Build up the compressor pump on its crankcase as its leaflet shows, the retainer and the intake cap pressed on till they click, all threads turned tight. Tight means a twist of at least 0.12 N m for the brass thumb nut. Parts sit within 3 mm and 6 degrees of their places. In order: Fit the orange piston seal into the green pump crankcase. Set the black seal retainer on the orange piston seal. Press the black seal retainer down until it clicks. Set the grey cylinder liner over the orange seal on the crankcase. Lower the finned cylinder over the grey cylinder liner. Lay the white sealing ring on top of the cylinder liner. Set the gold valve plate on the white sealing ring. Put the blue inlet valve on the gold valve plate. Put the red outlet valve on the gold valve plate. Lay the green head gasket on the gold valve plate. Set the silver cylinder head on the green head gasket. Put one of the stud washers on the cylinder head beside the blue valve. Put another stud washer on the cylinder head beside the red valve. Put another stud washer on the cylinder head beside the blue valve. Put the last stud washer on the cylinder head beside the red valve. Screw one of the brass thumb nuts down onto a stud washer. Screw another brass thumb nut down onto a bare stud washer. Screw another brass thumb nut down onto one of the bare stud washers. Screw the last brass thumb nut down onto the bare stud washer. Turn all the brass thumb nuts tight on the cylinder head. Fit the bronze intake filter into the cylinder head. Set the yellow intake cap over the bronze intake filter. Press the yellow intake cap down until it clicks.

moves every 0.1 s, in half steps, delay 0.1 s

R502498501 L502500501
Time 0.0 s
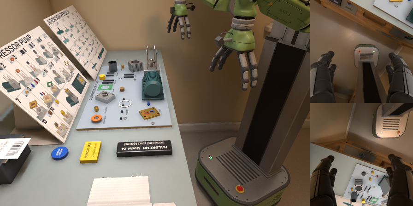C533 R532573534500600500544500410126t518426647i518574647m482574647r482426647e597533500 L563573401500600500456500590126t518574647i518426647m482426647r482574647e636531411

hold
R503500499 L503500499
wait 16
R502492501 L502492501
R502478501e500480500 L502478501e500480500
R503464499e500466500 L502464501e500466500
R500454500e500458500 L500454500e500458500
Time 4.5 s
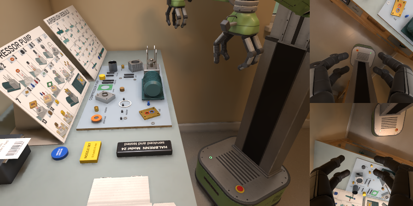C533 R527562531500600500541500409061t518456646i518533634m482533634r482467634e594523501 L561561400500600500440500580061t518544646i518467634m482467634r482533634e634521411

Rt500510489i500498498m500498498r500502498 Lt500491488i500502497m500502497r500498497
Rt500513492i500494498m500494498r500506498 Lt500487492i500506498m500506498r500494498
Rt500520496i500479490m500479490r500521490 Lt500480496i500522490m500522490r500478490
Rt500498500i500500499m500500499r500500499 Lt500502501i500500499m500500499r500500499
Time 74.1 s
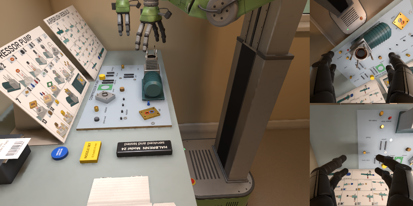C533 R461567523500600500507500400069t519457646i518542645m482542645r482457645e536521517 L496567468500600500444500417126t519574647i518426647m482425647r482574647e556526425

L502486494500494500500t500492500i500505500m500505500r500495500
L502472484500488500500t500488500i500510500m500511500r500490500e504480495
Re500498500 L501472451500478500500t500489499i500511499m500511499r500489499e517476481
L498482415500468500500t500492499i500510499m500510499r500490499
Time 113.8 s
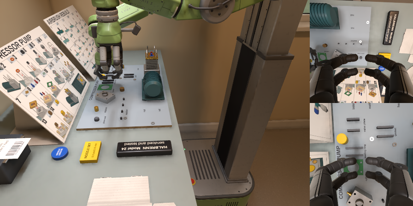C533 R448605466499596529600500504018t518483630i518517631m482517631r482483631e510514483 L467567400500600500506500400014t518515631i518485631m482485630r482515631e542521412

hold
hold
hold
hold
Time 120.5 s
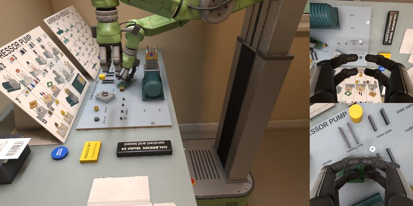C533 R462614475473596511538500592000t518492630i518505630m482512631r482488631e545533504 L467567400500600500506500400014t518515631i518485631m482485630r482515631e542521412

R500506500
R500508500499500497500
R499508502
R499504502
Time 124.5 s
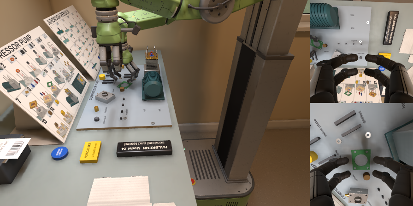C533 R463611467500600500593500462053t518465634i518534634m482534634r482466634e532532499 L467567400500600500506500400014t518515631i518485631m482485630r482515631e542521412

R502530501
R502522501
R502514501
hold
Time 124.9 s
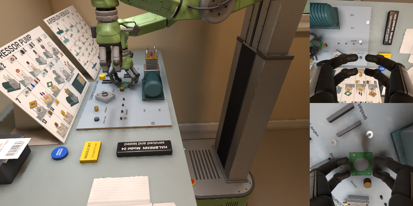C533 R463617467500600500593500462053t518465634i518534634m482534634r482466634e531533499 L467567400500600500506500400014t518515631i518485631m482485630r482515631e542521412

hold
R504502502t500503498i500497497m500498497r500503497
R503504503t500506497i500495497m500495497r500505497
R501506503
R502504501i500496499m500496499r500504499
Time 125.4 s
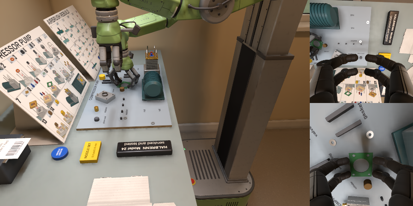C533 R463617467500600500593500462046t518469632i518531631m482531631r482469631e531533499 L467567400500600500506500400014t518515631i518485631m482485630r482515631e542521412

Rt500498502i500499500m500498499r500502499
Rt500501501i500496499m500494498r500505498
Ri500495499r500507498
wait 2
R502488501
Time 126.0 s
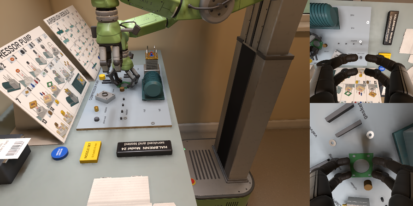C533 R463617467500600500593500462047t518468632i518531631m482531631r482469631e531533499 L467567400500600500506500400014t518515631i518485631m482485630r482515631e542521412

R502470501
R500440500500496500500t500502499m500494498
R502412501500492500500t500503499
R502390501500486500500 L504498502
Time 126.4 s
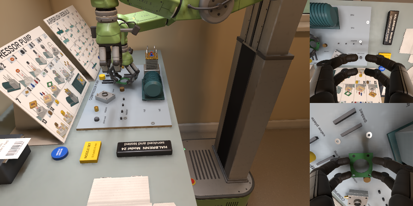C533 R463606467500600500594500465046t518468633i518531631m482531631r482469631e533531500 L467567400500600500506500400014t518515631i518485631m482485630r482515631e542521412

R502382501500482500500
R502378501501480498500i500496499
R508378501501478498500
R528386501501476498500
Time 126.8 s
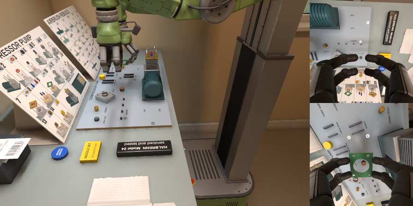C533 R464582467499600500598501478046t518468633i518531631m482531631r482469631e534524501 L467567400500600500506500400014t518515631i518485631m482485630r482515631e542521412

R555400499501474498500
R587428499501474498500
R609458498501476498500
R614484497501478498500e577508530
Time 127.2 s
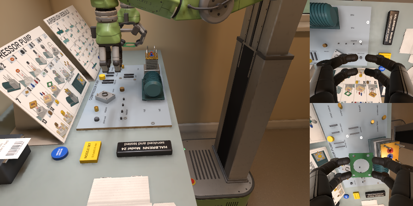C533 R480567467499600499600501496046t518468633i518531631m482531631r482469631e546519505 L467567400500600500506500400014t518515631i518485631m482485630r482515631e542521412

R602496499501482498500e568514530 Le500494500
R576500499501486498500
R548500500501492498500
R522502500
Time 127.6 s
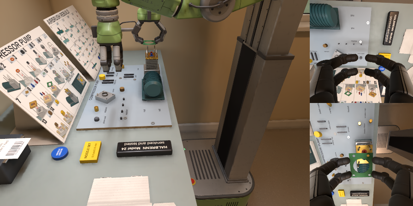C533 R496566467499600500600501506046t518468633i518531631m482531631r482469631e558521510 L467567400500600500506500400014t518515631i518485631m482485630r482515631e542520412

R509500499501498498500
hold
hold
hold
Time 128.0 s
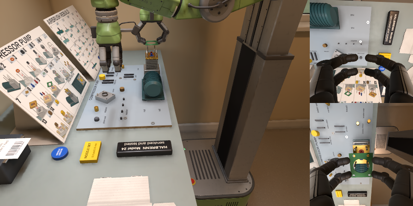C533 R496566467500600500600500507046t518468633i518531631m482531631r482469631e558521510 L467567400500600500506500400014t518515631i518485631m482485630r482515631e542520412

hold
hold
hold
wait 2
R502500501
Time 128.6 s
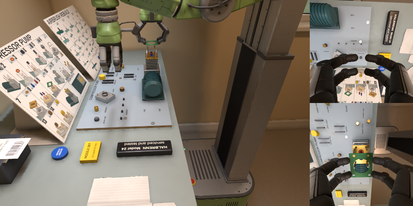C533 R497566467500600500600500507046t518468633i518531631m482531631r482469631e558521510 L467567400500600500506500400014t518515631i518485631m482485630r482515631e542520412

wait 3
R500506506502500501500
R500514511504502500500
R500524511504502500500
R501528507504500502500
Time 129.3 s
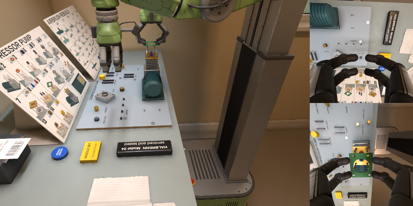C533 R496568468500600502600500506046t518468633i518531631m482531631r482469631e558522510 L467567400500600500506500400014t518515631i518485631m482485630r482515631e542520412

R501524503
R502516501
R502508501
hold
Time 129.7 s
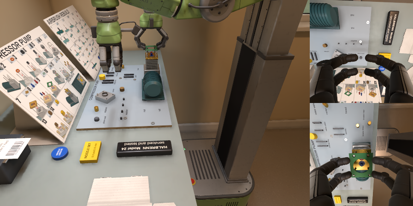C533 R496573468499600503600500506046t518468633i518531631m482531631r482469631e558524511 L467567400500600500506500400014t518515631i518485631m482485630r482515631e542520412

hold
Rm500495499
R502502501
R502514501
R502528501
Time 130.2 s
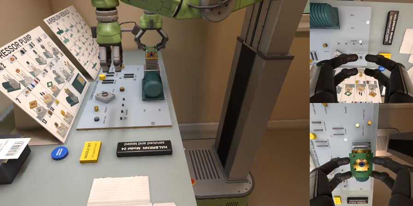C533 R496574468499600503600501506046t518469632i518531631m482531631r482469631e559525511 L467567400500600500506500400014t518515631i518485631m482485630r482515631e542520412

R502532501
R502528501
R502516501
hold
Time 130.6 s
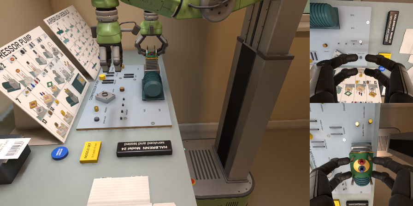C533 R496580468499600503600500506046t518469632i518531631m482531631r482469631e559527511 L467567400500600500506500400014t518515631i518485631m482485630r482515631e542520412

hold
R504498502t500502499i500497499m500495499r500504499
Rt500501500i500499500m500498500r500502500
R502498501t500499501i500501501m500500501r500499500
Ri500502502m500502502
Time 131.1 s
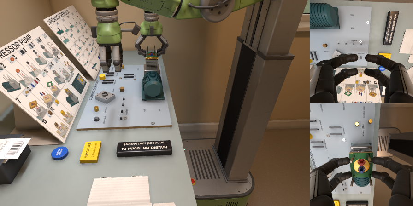C533 R496580469499600503600501506046t518469632i518531632m482531631r482469631e559527511 L467567400500600500506500400014t518515631i518485631m482485630r482515631e542520412

Rt500498502i500502503m500502503r500498501
Rr500498500
Ri500501501m500501501r500497503
R502496501t500499500 L501500503t500503500i500497500m500497500r500503500
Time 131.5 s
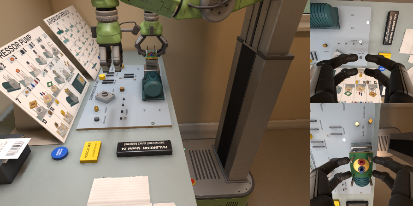C533 R496580469499600503600501506050t518467634i518533634m482533634r482468632e559527511 L467567400500600500506500400014t518515631i518485631m482485630r482515631e542520412

R502486501m500501500 L497508512500506500500t500508500i500492500m500492500r500508500
R502470501i500501500 L489518526500512500500t500513500i500486500m500487500r500514500
R500448504 L476538547500522500500t500515502i500483503m500483503r500517503
R494436515 L464556567500530500500t500515508i500483509m500483509r500517509
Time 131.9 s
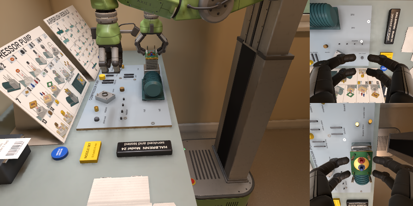C533 R496575469499600503600501506052t518466634i518534634m482534634r482466634e559525511 L465570403500600500500500400033t518525631i518476631m482476631r482524631e540521413

R473450545 L456568579500538500500
R453472578498500499500e487490501 L453574587501542503500i500494505r500506505e477510514
R440490597 L452576590501542503500
R436498601 L451576592501542503500
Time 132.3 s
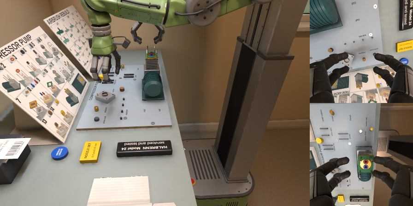C533 R489567479499600502600500506052t518466634i518534634m482534634r482466634e557521511 L456585420501600500473500404060t518538639i518462639m482461639r482538639e531524418

R436500603500500500500 L456576581501538503500
R436500603 L466576566501530503500
R436502601500500500500 L482562538501518503500t500501500
R439502600 L494542515501508503500
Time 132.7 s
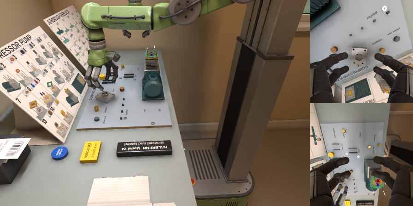C533 R475567501500600500600500506052t518466634i518534634m482534634r482466634e548520512 L447601435501600499450500413060t518537639i518462639m482461639r482539639e521525424

R443500595499500502500 L501522503
R448498584
R461500562e459488515
R476500538e474488511 Le500506500
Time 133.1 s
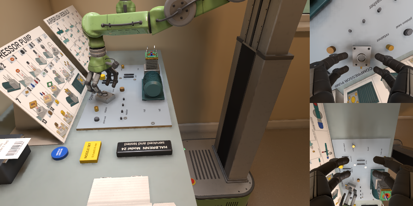C533 R463567520500600499600500506052t518466634i518534634m482534634r482466634e538518516 L447605436500600500449500414061t518538639i518462639m482461639r482539639e521525424

R491498516502500501500
R498498504
hold
hold
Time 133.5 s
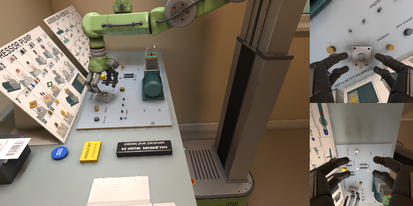C533 R461567523500600500600500506052t518466634i518534634m482534634r482466634e537517517 L447605436500600500449500414061t518538639i518462639m482461639r482539639e522526424

hold
hold
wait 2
R503498497
hold
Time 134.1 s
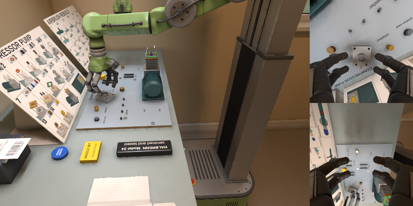C533 R461567523500600500600500506052t518466634i518534634m482534634r482466634e537517517 L447605436500600500449500414061t518538639i518462639m482461639r482539639e522526424

hold
hold
L503512499
L503526499
L503538499
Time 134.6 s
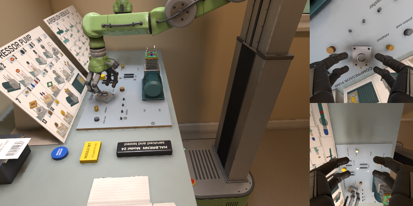C533 R461567523500600500600500506052t518466634i518534634m482534634r482466634e537517517 L447607436500600500449500414061t518538639i518462639m482461639r482539639e521527424

L501540498
L501536498
L503524499
R503498499 L502510501
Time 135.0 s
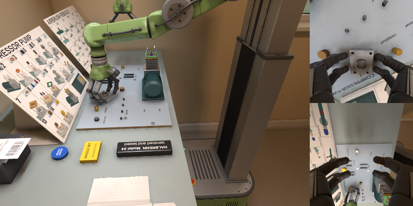C533 R461567523500600500600500506052t518466634i518534634m482534634r482466634e537517517 L446614436500600500449500414061t518538639i518462639m482461639r482539639e519528424

hold
L503500499
hold
hold
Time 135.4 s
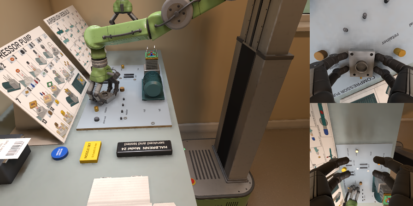C533 R461567523500600500600500506052t518466634i518534634m482534634r482466634e537517517 L446615436500600500449500414061t518538639i518461639m482462639r482538639e519528424

hold
Lt500496495i500505493m500505493r500495493
L503502499t500495493
L503502499i500505493m500505493r500495493
Li500502498m500502498r500501500
Lt500499503i500503500m500503500r500497500
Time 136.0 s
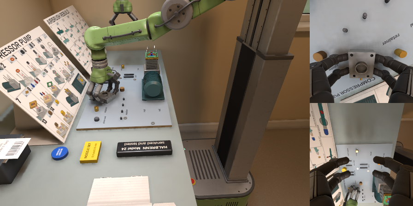C533 R461567523500600500600500506052t518466634i518534634m482534634r482466634e537517517 L447616436500600500449500414052t518534633i518466632m482466632r482534632e519528424

Lt500498505i500507500m500507500r500492500
Lt500494503i500512498m500512498r500486497
Lt500493500
hold
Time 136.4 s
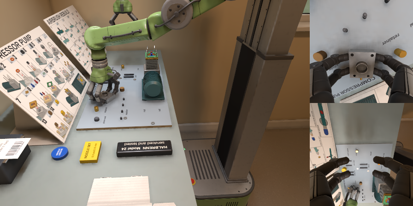C533 R461567523500600500600500506052t518466634i518534634m482534634r482466634e537517517 L447616436500600500449500414049t518534637i518468633m482468633r482533634e519528424

hold
Lt500493498
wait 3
L503486499
L504468500500502500500
L513440505500508500500
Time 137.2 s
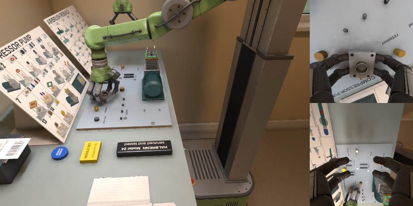C533 R461567523500600500600500506052t518466634i518534634m482534634r482466634e537517517 L447613436500600500449500414049t518533637i518468633m482468633r482533634e520528424

L526418515500518500500
L539404525500528500500
L549398533500534500500
L554396537501538498500
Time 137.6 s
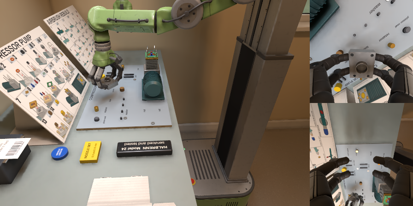C533 R461567523500600500600500506052t518466634i518534634m482534634r482466634e537517517 L454595441499600500434499425049t518533637i518468633m482468633r482533634e530527424

L554398537501540498500
L556400538501540498500
L559406542499542497500
L571418549499544497500
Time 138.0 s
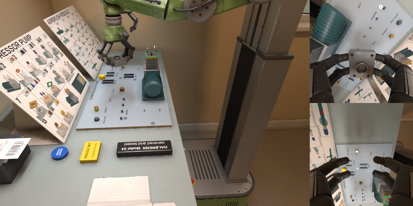C533 R461567523500600500600500506052t518466634i518534634m482534634r482466634e537517517 L465574449499600500416499446049t518533637i518468633m482468633r482533634e539522425

L583434556499544497500
L593456562499544497500
L596476566501542498500t500492498i500509499m500510499
L593490562501538498500
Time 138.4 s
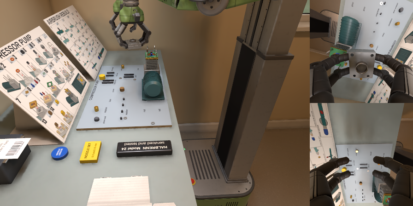C533 R461567523500600500600500506052t518466634i518534634m482534634r482466634e537517517 L483565462499600500403499474049t518533637i518468633m482468633r482533634e550518426

L583498556501534498500
L561500541499524497500t500493498i500511497m500511497r500489497
L539500525501516498500
Re500498500 L519498512e504508502
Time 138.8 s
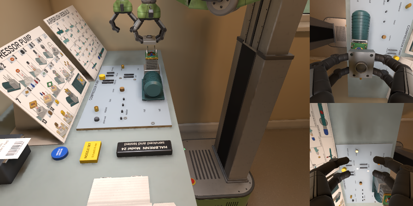C533 R461567523500600500600500506052t518466634i518534634m482534634r482466634e537517517 L495564471499600500400499493049t518533637i518467634m482467634r482532634e556518426

hold
hold
hold
hold
hold
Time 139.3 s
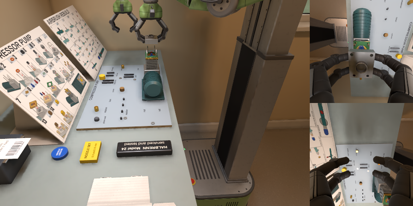C533 R461567523500600500600500506052t518466634i518534634m482534634r482466634e537517517 L496564471500600500400500494049t518533637i518467634m482467634r482532634e556519426

hold
L503506493
L504516486499498497500
L504524486
L502528490
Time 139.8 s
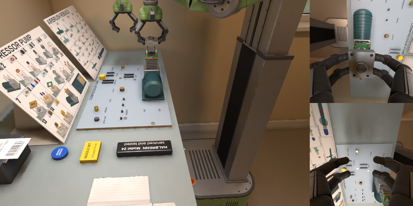C533 R461567523500600500600500506052t518466634i518534634m482534634r482466634e537517517 L496568469501600500400501493049t518533637i518467634m482467634r482532634e557521425

L502524496
L503516499
L503506499
hold
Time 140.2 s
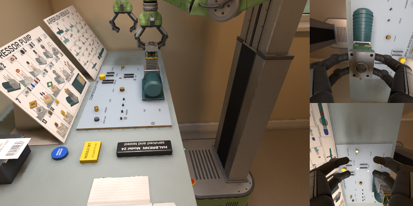C533 R461567523500600500600500506052t518466634i518534634m482534634r482466634e537517517 L496571469501600500400501493049t518533637i518467634m482467634r482532634e557523425

hold
hold
L503514499
L503528499
L503530499
